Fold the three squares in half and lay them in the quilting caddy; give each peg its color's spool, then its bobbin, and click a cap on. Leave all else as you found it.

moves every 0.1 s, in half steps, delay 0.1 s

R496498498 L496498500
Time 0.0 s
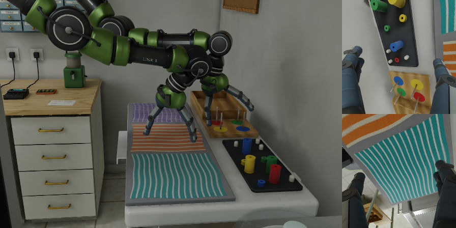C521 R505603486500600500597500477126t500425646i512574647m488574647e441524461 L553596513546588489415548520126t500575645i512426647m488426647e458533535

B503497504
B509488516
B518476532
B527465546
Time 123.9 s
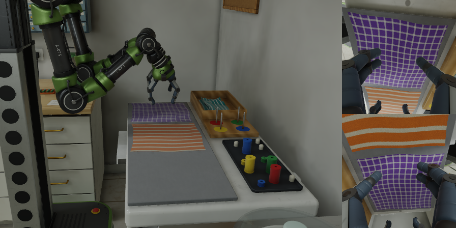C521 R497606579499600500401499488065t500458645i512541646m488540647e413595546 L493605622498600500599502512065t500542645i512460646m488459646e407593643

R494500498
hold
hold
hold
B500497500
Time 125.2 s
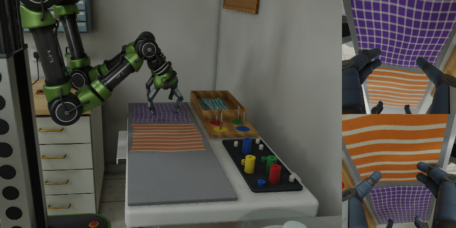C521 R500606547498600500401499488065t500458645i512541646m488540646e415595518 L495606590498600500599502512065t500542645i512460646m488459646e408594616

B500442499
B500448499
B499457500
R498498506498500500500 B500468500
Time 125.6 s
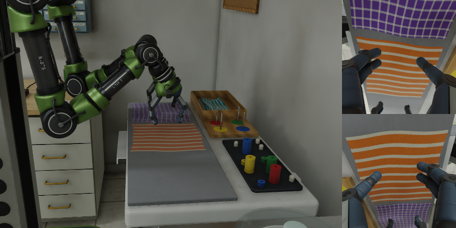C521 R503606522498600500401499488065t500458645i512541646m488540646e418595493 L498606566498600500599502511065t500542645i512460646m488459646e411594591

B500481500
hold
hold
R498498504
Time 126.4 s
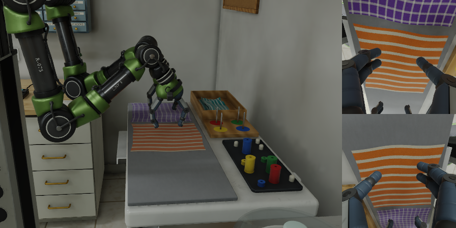C521 R503606517498600499401498488065t500458645i512541646m488540646e420595484 L498606560498600500599502511065t500542645i512460646m488459646e412594582

hold
hold
R498512502 L500512502
R498526502 L500526502
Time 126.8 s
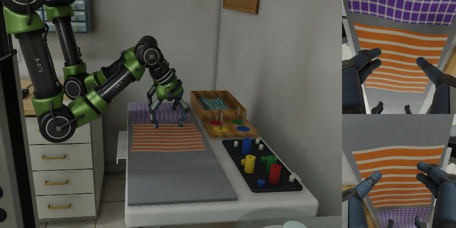C521 R503606517498600499401498488065t500458645i512541646m488540646e420595484 L498606560498600500599502511065t500542645i512460646m488459646e412594582

R498542502 L502542502
R498550502 L502550502
R498554504 L504556502
R498556504 L502556502500498498500
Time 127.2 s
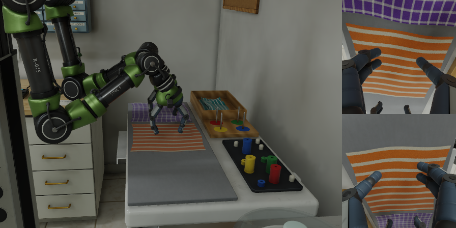C521 R503613517498600499401498488066t500458645i512541646m488540646e417595483 L499613560498600500599502511065t500542645i512460646m488459646e409594583

R498552504 L502552502
R500546502 L502544502
R500534502 L502534502
R498524500 L500524502
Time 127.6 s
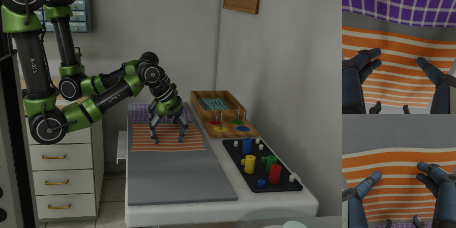C521 R503621517498600499401498488066t500458645i512541646m488540646e414595481 L499622560498600500599502512065t500542645i512460646m488459646e406595584

R498516500 L498516500
R498512500 L498510500
L498506500
R498504500 L498504500
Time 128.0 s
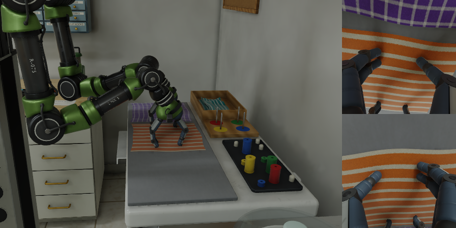C521 R504624518499600499401499488065t500458645i512541646m488540646e413595481 L500624560499600500599501512065t500542645i512460646m488459646e405595585

R498504500
hold
Lt500501500
Rm500501500
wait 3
Li500499501
Rt500501500m500499500 Lt500499500i500500501
R496504500t500508500i500494500m500494500 L496504500t500491499i500507500m500507500
R492504500t500518498i500487499m500487499 L494504500t500483498i500513499m500513499
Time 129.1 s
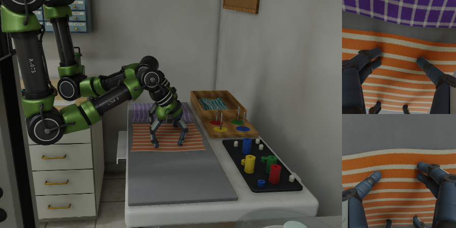C521 R504624518499600500401499488065t500458645i512541646m488541646e413595481 L500624560499600500599501512065t500542645i512460646m488459646e405595585

R490504499t500530492i500477496m500477496 L492504500t500472493i500522496m500522496
R490504499t500536486i500470492m500470492 L492504500t500465487i500532492m500531492
R494502500t500525491i500477494m500473494 L494502500t500475491m500525494
R492500500t500512497i500486497 L492500500t500517506i500490503m500490503
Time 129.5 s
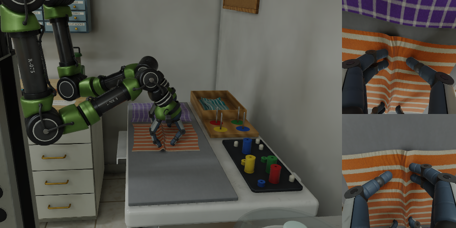C521 R502625517498600500401498488020t500485639i512522643m488522643e412596480 L499625560498600500599502512020t500516640i512478644m488478643e404595585

R490498497t500495505i500501502m500501502 L490498499500500500500i500481506
R490498497t500484508i500510504m500510504 L488498499t500522509i500485506m500485505
R490498499t500475509i500518505m500518505 L488500499t500511503i500491503m500490503
R492500500500500502500t500483506i500512504m500512504 L492504500500500502500t500505502i500497502m500497502
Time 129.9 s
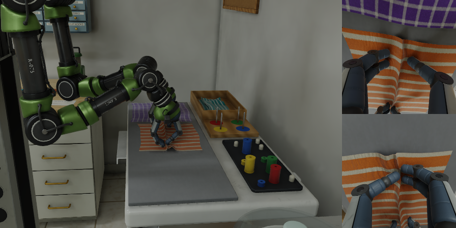C521 R501625517499600499401498488006t500490639i512513642m488513642e411595480 L498625560499600500599501512035t500526644i512474646m488473646e403595585

R492500500t500490503i500509502m500509502 L492504500i500498501m500500501
R492502500t500496502i500502502m500502502 L492504500t500499501i500502500m500503500
R492504500t500501500i500499500m500499500 L490506499t500489497i500509498m500509498
R492504500t500509498i500492499m500492499 L490506499t500478492i500517495m500517495
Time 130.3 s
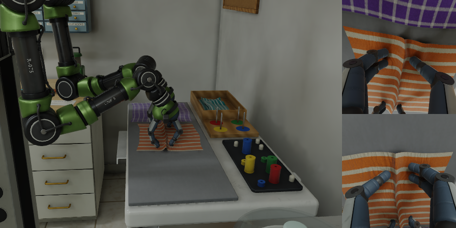C521 R500624517498600500401498488033t500476645i512525646m488525646e410595480 L497624560498600500599502512039t500529646i512473647m488473647e403595585

R490504499t500520492i500484495m500484495 L490504499t500467484i500526490m500525490
R490504499500500502500t500529486i500477491m500477491 L492502500500500502500t500471485i500525490m500524490
R492502500t500526487i500476491m500476491 L492500498t500483492i500517494m500516494
R492498500t500516493i500485495m500485495 L492498498t500491498i500510498m500509498
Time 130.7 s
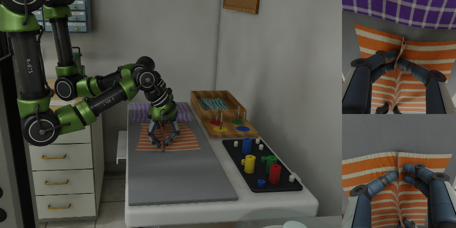C521 R499625517497600499401497488002t500492638i512512642m488512642e409596479 L495625560498600500599502512000t500506637i512490642m488490641e402595586

R490498497t500511497i500489497m500488497 L490498497
R490500497t500513494i500486495m500486495 L490498499t500487495i500514495m500512496
R490502497t500514494 L490500499
R490502499t500516492i500484493m500484493 L492500500t500484492i500517493m500516494
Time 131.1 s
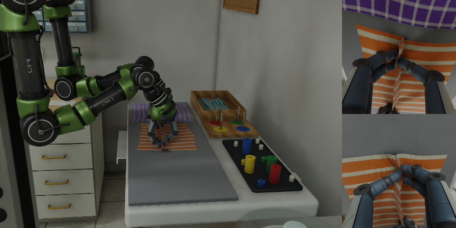C521 R498625517497600500401497488000t500495639i512510643m488509643e408596479 L494625560497600500599503512000t500506639i512490644m488490643e401595586

R490502499t500517491i500483492m500483492 L492500500t500482490i500519491m500518492
R490502499t500518490i500482492m500481492 L490500499t500481489i500520490m500518491
R490502499t500519489i500481491m500480491 L490502499t500479488i500521490m500519491
R490502499m500480490 L490502499i500521489m500519490
